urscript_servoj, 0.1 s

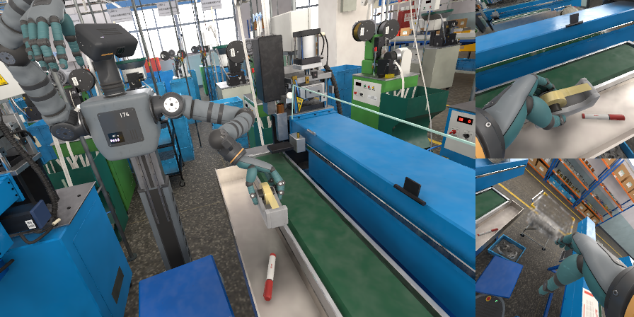R joints 155 4 -98 56 -64 101 -127, 382 20 1426, 0 0 -100, 100 0 0, 96, tips 15 -12 123, 21 106 124, 4 106 125, -13 107 122, -28 104 102. L joints 18 71 -23 118 27 -93 127, 443 412 998, 47 -2 -88, -5 -100 0, 52, tips 15 -13 124, 20 -80 126, 4 -79 126, -13 -79 122, -27 -87 110. Torso joints 790. Camera 1048 257 1420, -90 13 -42, 20 97 -14
servoj([2.7076, 0.0736, -1.7024, 0.9736, -1.1110, 1.7680, -2.2247]) # right
rq_move(0) # right
set_thumb([0.015, -0.012, 0.123]) # right
set_index([0.021, 0.106, 0.124]) # right
set_middle([0.004, 0.106, 0.125]) # right
set_ring([-0.013, 0.107, 0.122]) # right
set_little([-0.028, 0.104, 0.102]) # right
servoj([0.3202, 1.2354, -0.3970, 2.0679, 0.4639, -1.6302, 2.2190]) # left
rq_move(117) # left
set_thumb([0.015, -0.013, 0.124]) # left
set_index([0.020, -0.080, 0.126]) # left
set_middle([0.004, -0.079, 0.126]) # left
set_ring([-0.013, -0.079, 0.122]) # left
set_little([-0.027, -0.087, 0.110]) # left
set_torso([0.790])

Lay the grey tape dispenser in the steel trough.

servoj([2.7070, 0.0728, -1.7028, 0.9744, -1.1118, 1.7666, -2.2238]) # right
servoj([0.2021, 1.2531, -0.3974, 2.2785, 0.4233, -1.7703, 2.4040]) # left
rq_move(157) # left
set_thumb([0.017, -0.051, 0.114]) # left
set_index([0.020, -0.059, 0.122]) # left
set_middle([0.004, -0.068, 0.122]) # left
set_ring([-0.012, -0.075, 0.121]) # left
set_little([-0.028, -0.088, 0.109]) # left
